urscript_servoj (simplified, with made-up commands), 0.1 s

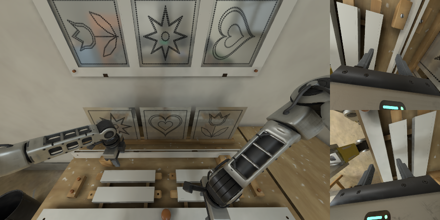R joints 95 26 -147 133 49 -49 -150, 230 -152 838, 0 0 -100, 100 0 0, 62. L joints 55 48 -79 98 64 -77 -39, 418 228 838, 1 0 -100, 100 0 1, 62. Torso joints 484. Base. Head 0 38. Camera 126 0 1370, 79 0 -61, 0 -100 0
right: servoj([1.6563, 0.4536, -2.5633, 2.3155, 0.8608, -0.8572, -2.6238])
right: rq_move(111)
left: servoj([0.9541, 0.8457, -1.3848, 1.7171, 1.1203, -1.3526, -0.6864])
left: rq_move(112)
set_torso([0.484])
set_base([0.000, 0.000, 0.0000])
set_head([0.0006, 0.6615])

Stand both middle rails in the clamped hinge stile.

left: servoj([0.9531, 0.8443, -1.3843, 1.7110, 1.1253, -1.3523, -0.6921])
set_base([0.000, 0.000, -0.0001])
set_head([-0.0009, 0.6645])
